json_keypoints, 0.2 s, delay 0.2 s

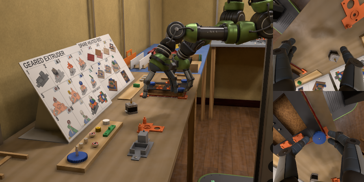R 319 76 49, -2 0 -100, -92 40 2, 49, tips 0 -33 145, 12 33 146, -12 33 147. L 369 328 97, 0 0 -100, 71 71 0, 122, tips 0 70 146, 12 -69 147, -12 -69 147. Base. Camera 146 1482 444, 26 -93 -28, -97 -26 -2
{"right": {"points": [321.6, 76.6, 168.6, 351.1, 62.5, 48.1, 287.7, 90.1, 49.1], "thumb": [0.0, -33.4, 145.3], "index": [11.5, 32.6, 146.1], "middle": [-11.5, 33.0, 146.7]}, "left": {"points": [368.9, 327.9, 216.7, 419.5, 377.8, 96.9, 319.4, 277.7, 96.5], "thumb": [0.0, 70.0, 145.8], "index": [11.5, -68.6, 147.0], "middle": [-11.5, -68.6, 146.8]}, "base": [0.0, 0.0, 0.000]}

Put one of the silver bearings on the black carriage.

{"right": {"points": [349.0, 42.1, 197.4, 373.8, 30.3, 77.0, 320.0, 53.4, 77.9], "thumb": [0.0, -27.1, 145.3], "index": [11.5, 27.7, 146.7], "middle": [-11.5, 26.4, 146.8]}, "left": {"points": [368.9, 327.9, 216.6, 419.6, 377.9, 96.9, 319.6, 277.9, 96.3], "index": [11.5, -69.3, 147.0], "middle": [-11.5, -69.3, 146.9]}, "base": [0.0, 0.2, 0.000]}
